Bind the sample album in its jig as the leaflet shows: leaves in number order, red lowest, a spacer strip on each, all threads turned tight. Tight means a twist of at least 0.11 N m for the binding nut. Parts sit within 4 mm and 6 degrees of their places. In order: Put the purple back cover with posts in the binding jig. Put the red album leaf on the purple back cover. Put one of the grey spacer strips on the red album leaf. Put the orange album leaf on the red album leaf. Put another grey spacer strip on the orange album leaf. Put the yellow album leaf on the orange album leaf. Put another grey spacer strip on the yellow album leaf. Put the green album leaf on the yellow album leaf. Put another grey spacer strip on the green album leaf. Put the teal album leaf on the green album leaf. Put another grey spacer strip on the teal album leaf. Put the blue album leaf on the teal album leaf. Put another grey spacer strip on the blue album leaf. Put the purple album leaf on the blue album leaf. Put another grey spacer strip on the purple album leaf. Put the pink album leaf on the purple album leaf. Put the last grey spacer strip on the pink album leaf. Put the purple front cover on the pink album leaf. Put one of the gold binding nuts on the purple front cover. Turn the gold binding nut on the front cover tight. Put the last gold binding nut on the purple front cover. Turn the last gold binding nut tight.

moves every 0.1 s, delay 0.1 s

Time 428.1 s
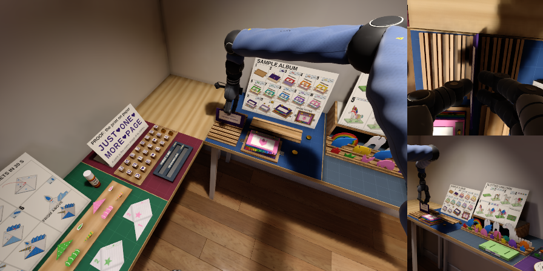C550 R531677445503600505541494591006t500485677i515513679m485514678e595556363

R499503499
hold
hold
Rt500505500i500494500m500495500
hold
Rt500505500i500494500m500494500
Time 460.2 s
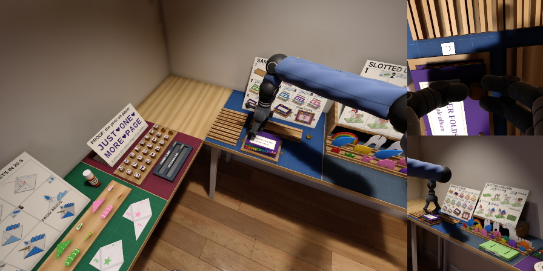C550 R564692423500600499563501578015t500480658i515517660m485517659e630588341

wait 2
R499498500
Rt500503499i500498499m500498500
Rt500501500i500499500m500499500
Rt500499500i500501500m500501500
Rt500497500i500503500m500503500
Rt500496500i500504500m500504500
Rt500493500i500508500m500509500
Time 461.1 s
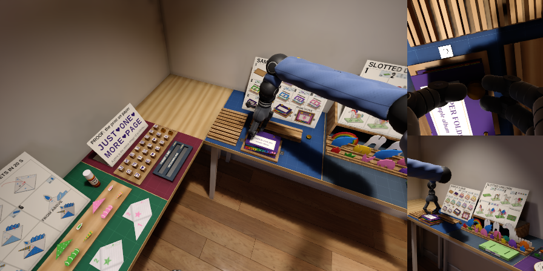C550 R564692423500600499564501577019t500477659i515519660m485519660e630588341

Rt500493500i500508500m500508500
Rt500497500
hold
hold
hold
hold
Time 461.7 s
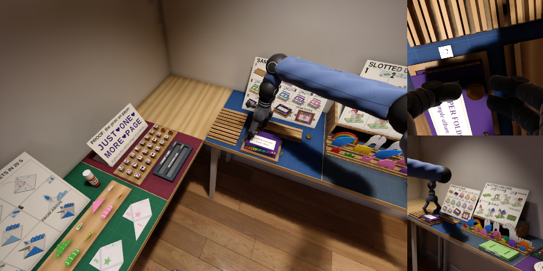C550 R564692423500600499564501577034t500471659i515527660m485527660e630588341

R499498499501491500500
R499495499500471500500e500492502
R500493499500456500500e499486505
R500495499500452500500
R500498499500452500500
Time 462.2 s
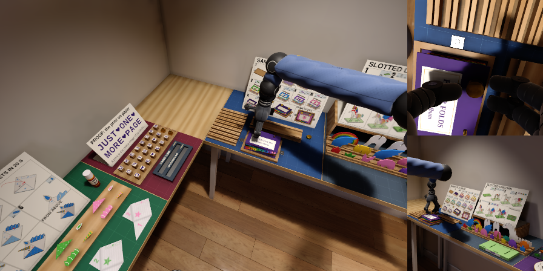C550 R565691423500600500512500599034t500471659i515528660m485527660e631583342

R500498499500452500500
R500499499500452500500e498490504
R500499500500452500500
R500498500500451500500
R499498499500451500500e498490503
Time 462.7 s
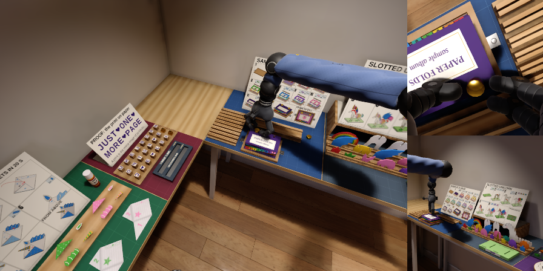C550 R565691423500600500427500569034t500471659i515528660m485527660e631578343

R499497500500452500500
R499498500500452500500
R499500499500452500500e497489504
R499498500500452500500
R499498500500452500500
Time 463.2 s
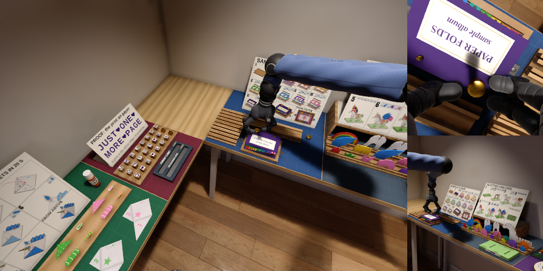C550 R565691423500600500401500483034t500471659i515528660m485527660e630571344

R499498499500452500500e497488503
R499498499500451500500
R498498500500451500500
R498499500500452500500e493487506
R498498499500452500500
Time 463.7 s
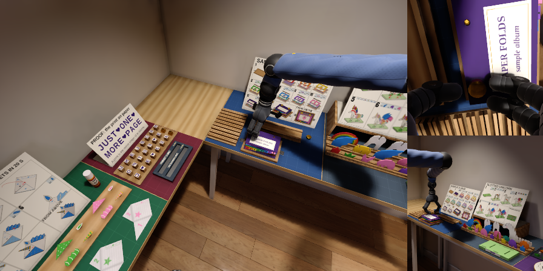C550 R565691424500600500455500411034t500471659i515528660m485527660e628563347

R499497499500452500500
R499498499500452500500
R498499499500452500500e492486506
R498499499500452500500
R498498499500451500500
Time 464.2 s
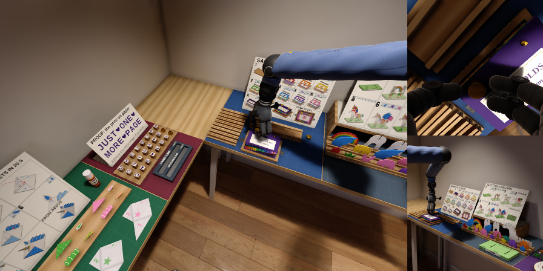C550 R564691424500600500545500411034t500471659i515528660m485527660e625554349

R499498498500450500500
R499498498500450501500e492484504
R499498498500450500500
R499498498500450500500
R499500498500450500500
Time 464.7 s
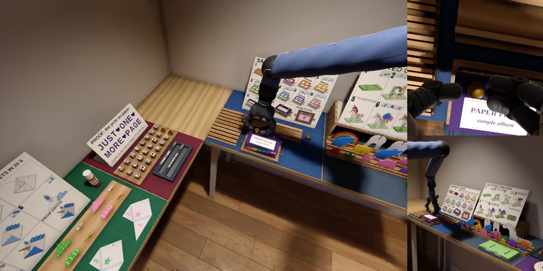C550 R564691423500600500599500486034t500471659i515528660m485527660e620544351

R499503498500450500500e484486507
R499502499500461500500t500510500i500492500m500492500
R499500498500482500500t500513500i500488500m500488500
R499499499500496500500t500512500i500488500m500488500
Rt500497499i500501500m500501500
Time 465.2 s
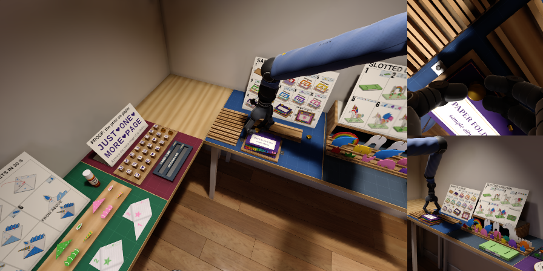C550 R564692423500600500592500540016t500480660i515518660m485519661e616539353

Rt500498497i500503499m500502498
Rt500501496i500501498m500500497
Rt500503497m500498498
Rt500506498i500496499m500496499
R500498499500511500500t500505499
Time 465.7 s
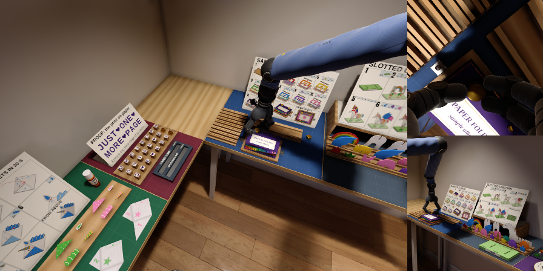C550 R564692423500600500592500540017t500479657i515519659m485519658e616539353

R500498500500532500500i500497499m500496500
R500498500500547500500t500505498i500497499
R499498500500551500500m500496499
R499498501501551500500t500505498
R499498501501550500500i500496499m500495498e506520497
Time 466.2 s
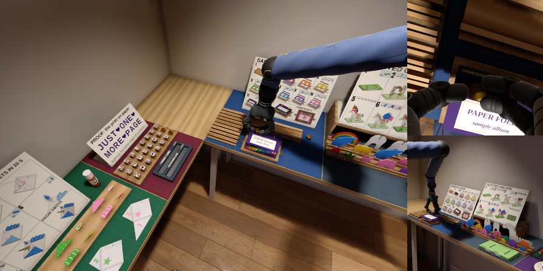C550 R564692423499600500592501461015t500481657i515518659m485518659e622548350

R499498500500550500500
R499498500500550500500
R499499500500551499500
R500499500500550499500
R499498499500549500500e504517497
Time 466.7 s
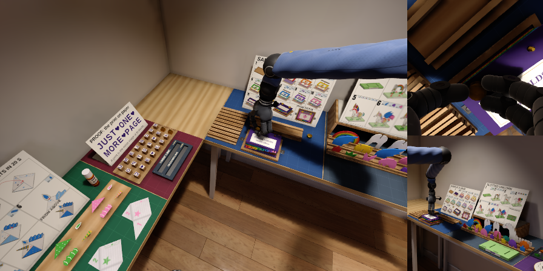C550 R565690424500600500520500402015t500481657i515517660m485518660e627556348

R499498499500549500500
R499499500500548500500
R500499499500548500500
R500498499500549499500e501515498
R499498499500549499500
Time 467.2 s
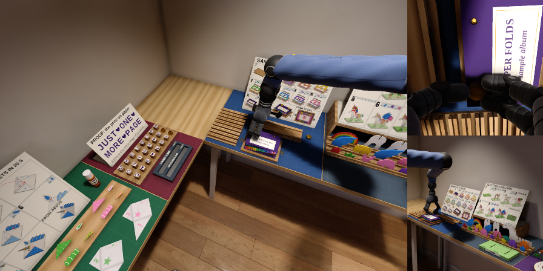C550 R565692424500600500433500426014t500481657i515517660m485518660e629566346

R499498499500548500500
R499498499500548500500
R499498499500548500500e499513499
R498498499500548500500
R498498499500548500500
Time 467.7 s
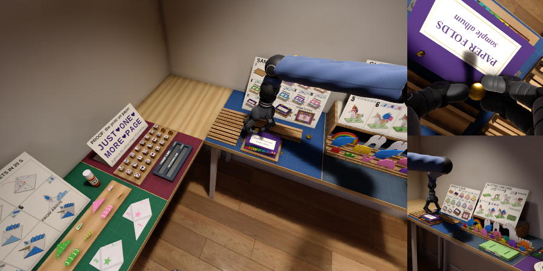C550 R565693423500600500400500509014t500481657i515517660m485518660e631574344

R498498500500549500500
R498498500500549499500e498510499
R498498500500548499500
R498498500500548500500
R498497500501549500500
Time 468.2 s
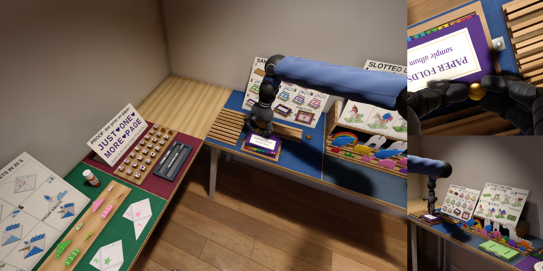C550 R565692423500600499448501585014t500480658i515517659m485517659e631581342

R499497500501549500500
R498497501500548500500e498511498
R498497501500548500500
R498497501500548500500e498508499
R498497501501548500500
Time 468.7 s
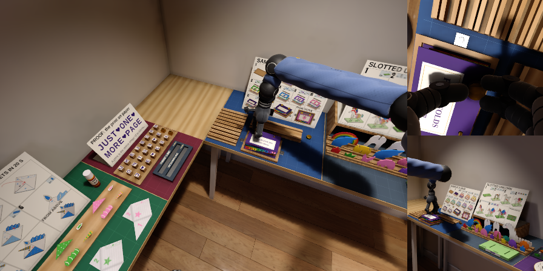C550 R564692423500600499538501593015t500480658i515517660m485517660e630587341

R499497501501534500500
R499497500500514500500
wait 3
Rt500505498i500498498
Rt500502499i500499499m500498499
Rt500499500i500501500m500501500
Rt500498500i500502500m500502500
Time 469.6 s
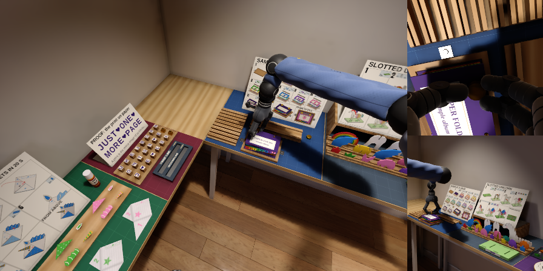C550 R564692423500600499564501577015t500479658i515517660m485517660e630589341

Rt500497500i500503500m500503500
Rt500497500i500504500m500504500
Rt500492502i500509500m500508500
Rt500495500
Rt500497500m500505500
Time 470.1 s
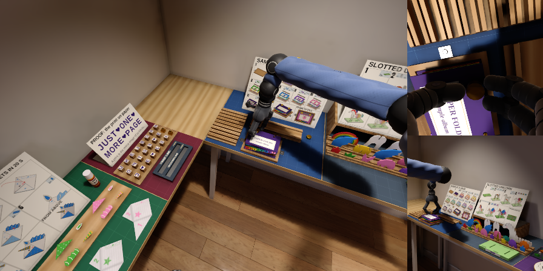C550 R564692423500600499564501577029t500472659i515524660m485524660e630589341

hold
hold
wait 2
R499497499500485500500
R500494499500465500500
R500493499500455500500e501481504
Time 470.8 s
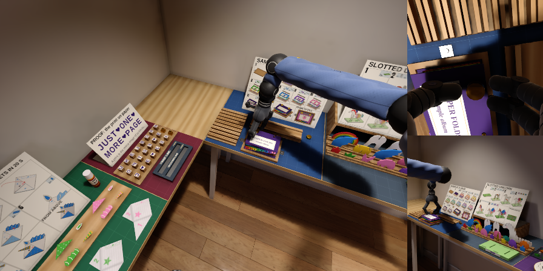C550 R564692423500600499550501587034t500471658i515527660m485527660e630587341

R500495499500454500500e500472507
R499497499500455500500e499477506
R500498499500454500500
R500499499500453500500
R500498499500452500500
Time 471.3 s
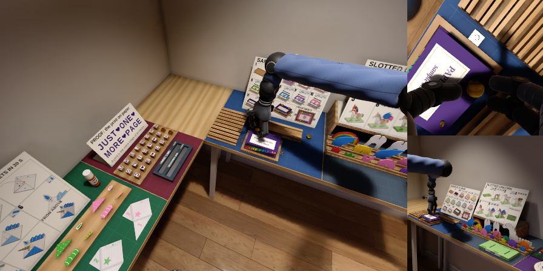C550 R565690423500600500464500593034t500471658i515527660m485527660e631576343

R500498499500451500500e498489503
R500498500500452500500
R499498500500452500500
R499499500500452500500e497488503
R499498500500452500500
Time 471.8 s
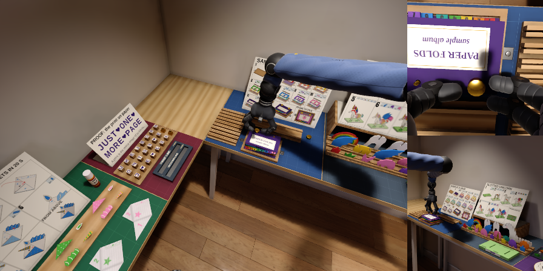C550 R565691423500600500404500527034t500471658i515527660m485527660e630569345

R499498500500451500500
R499499499500451500500e495488505
R498498500500452500500
R499498500500452500500
R499498500500452500500e494486504
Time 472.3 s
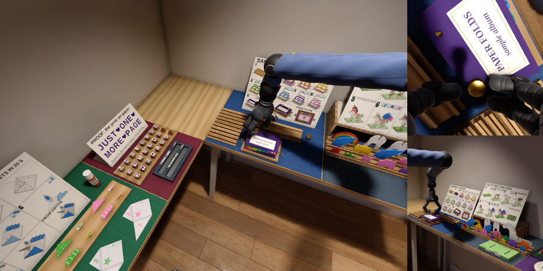C550 R565691424500600500421500439034t500471658i515527660m485527660e628562347

R499498499500452500500
R498498499500453500500
R498498499500456500500e495495503
R498498499500458500500
R498499499500456500500
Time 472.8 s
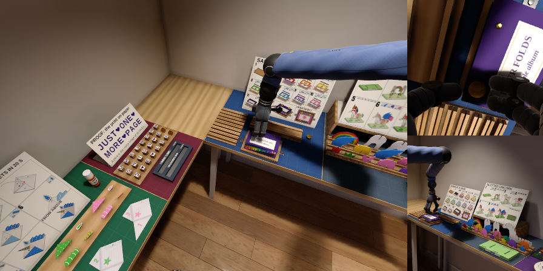C550 R565690424500600500498500400034t500471658i515527660m485527660e626554348

R499498499500453500500
R498498498500451500500
R498498498500450500500e490482505
R499498499500449500500
R499498499500449500500
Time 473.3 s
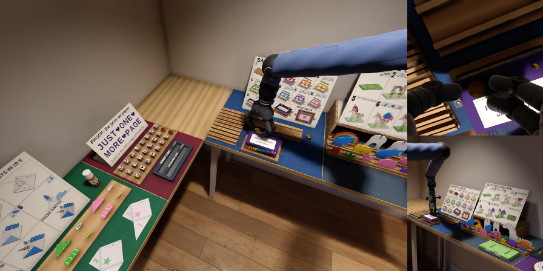C550 R564690423500600500579500438034t500471658i515527660m485527660e621545351

R499499498500450500500
R499500498500450500500e486485506
R499502498500450500500
R499502498500458500500t500508500i500494500m500493500
R500501498500478500500t500513500i500488500m500488500
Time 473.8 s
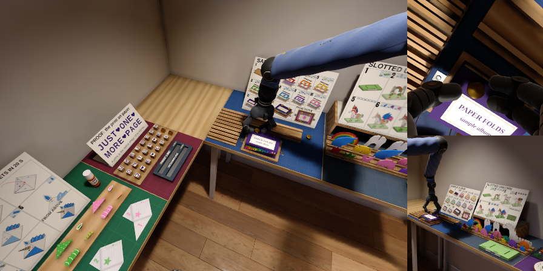C550 R564692423500600500596500528033t500471658i515527660m485527660e614537353

R500499499500494500500i500488500m500488500
Rt500501500i500495500m500495500
Rt500496499i500500499m500499499
Rt500499498i500499499m500498498
R499499499t500503497i500497498m500497498
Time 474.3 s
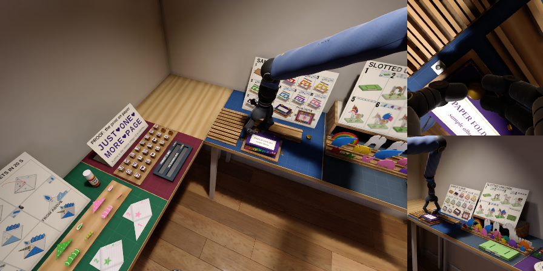C550 R564692423500600500592500540018t500477659i515518660m485518660e614536354

Rt500504498
Rt500502499i500498499m500498499
Rt500504499i500497499m500497499
R499498499500508500500
R499498500500528500500i500496499m500496499
R499499500500544500500e511520497
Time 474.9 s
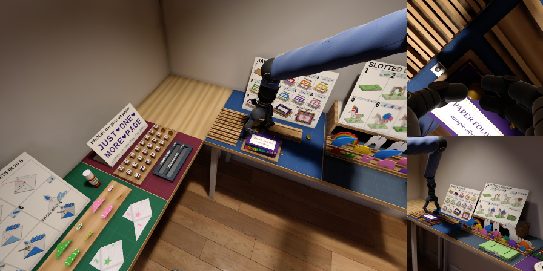C550 R564692423500600500598500521015t500479658i515516659m485517660e616538353

R499499500500550500500m500495498
R499499500500550500500t500504499i500496499m500494498
R499499500501550500500t500505498i500496498
R499499500501551499500i500495498m500493497e508519497
R499499500500551499500
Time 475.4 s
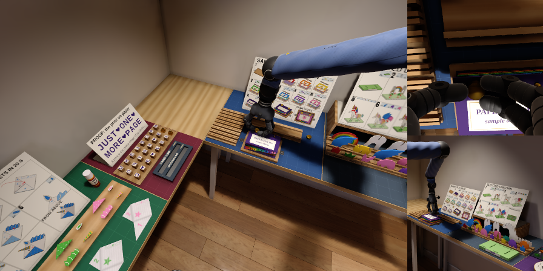C550 R564692423499600500573501432015t500479658i515516660m485517661e622548350

R499499500500550500500
R499499500500550500500
R499499500500550500500
R499499501500549500500e503519499
R499499500501548499500
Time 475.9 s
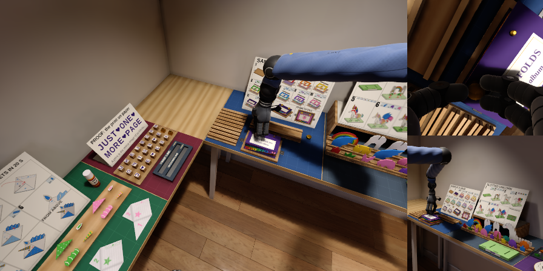C550 R565692424499600500486500401014t500480658i515516660m485517661e627558348

R499499500501548499500
R499499500500549500500e502518498
R500499501500549500500
R499499500500548500500
R499499500500548500500e500514499
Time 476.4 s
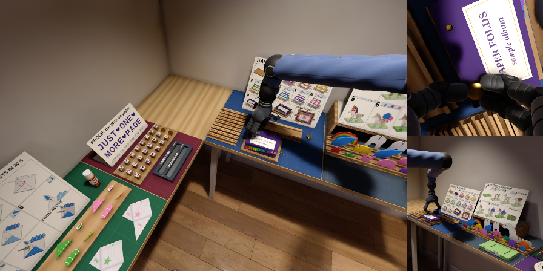C550 R565692423500600500412500452014t500480657i515516660m485517661e630567346

R499499500500549500500t500504499m500492495
R499499500501549499500
R499499500500548499500
R499499500500548500500e499513499
R499499500501548500500
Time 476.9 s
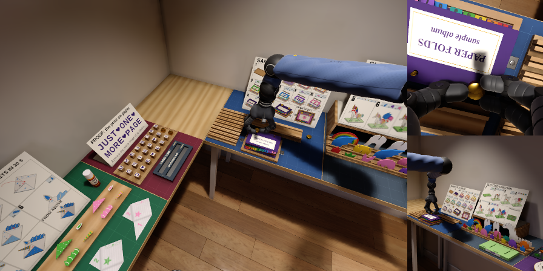C550 R565692423500600500409500542014t500480658i515515660m485517661e630574344

R500499500501548500500
R499499500500549500500
R499499500500549500500e497513499
R499499500500548500500
R499499500500548500500
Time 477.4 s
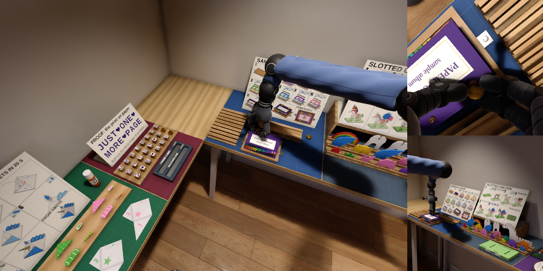C550 R565692423500600500479501598014t500479658i515515660m485517660e631581342

R499499499500549500500e499512498
R499499499501549500500
R499499499501548500500
R499499499500537500500
R499499499500518500500
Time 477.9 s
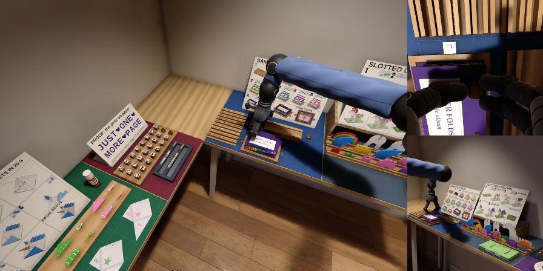C550 R564692423500600500561501579014t500479658i515515660m485516660e631587341

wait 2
Rt500503500i500497498m500494498
Rt500502500m500496498
Rt500501499i500499499m500498499
Rt500499500i500501500m500501500
Rt500498500i500502500m500502500
Rt500497500i500504500m500504500
Rt500495500i500505500m500505500
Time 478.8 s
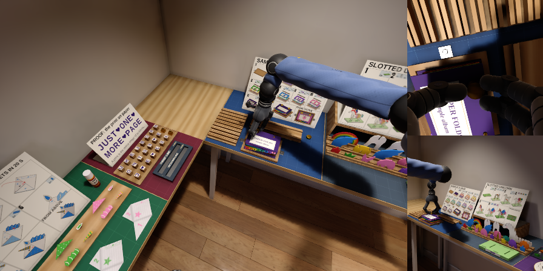C550 R564692423500600500564500577017t500477659i515516660m485518660e631587341

Rt500492500i500511500m500509500
Rt500496500
Rt500498500
hold
hold
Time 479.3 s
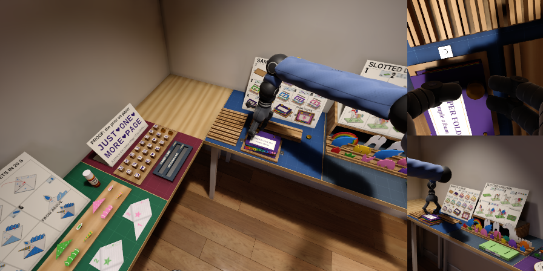C550 R564692423500600500564500577034t500471658i515528660m485527660e631587341

hold
R498498499500497500500e497495504
R499497499500480500500e498480507
R499495499500462500500e499475507
R500495499500454500500e498470508
R500497499500452500500e497473507
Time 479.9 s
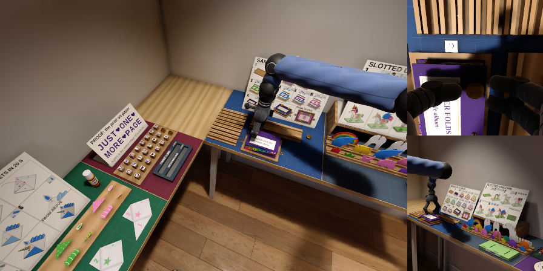C550 R564691423500600500530500595034t500471659i515528660m485527660e630576343

R500497499500452500500
R500499498500453500500
R500499499500453500500e497489503
R500498500500452500500
R499498500500451500500
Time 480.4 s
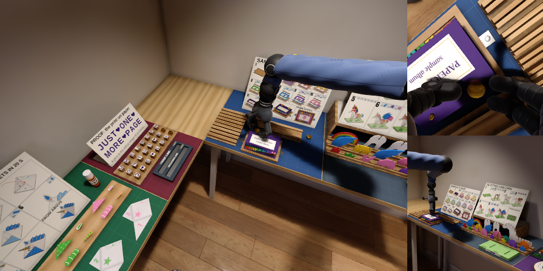C550 R565692423500600500442500582034t500471659i515528660m485527660e630568345

R500499499500451500500e495486505
R499497500500451500500
R499498500500451500500
R500499500500451500500
R500500500500452500500e493487506
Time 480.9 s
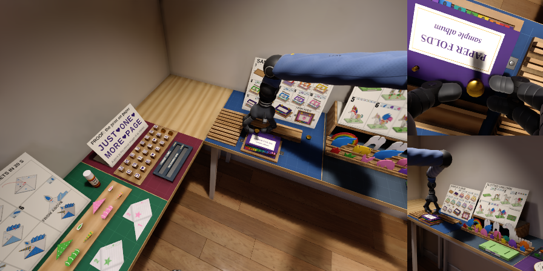C550 R565692423500600500400500501034t500471659i515528660m485527660e628561347

R499501499500455499500e493493505
R498502499500460500500
R499501499500475500500
R499500500500491500500
hold
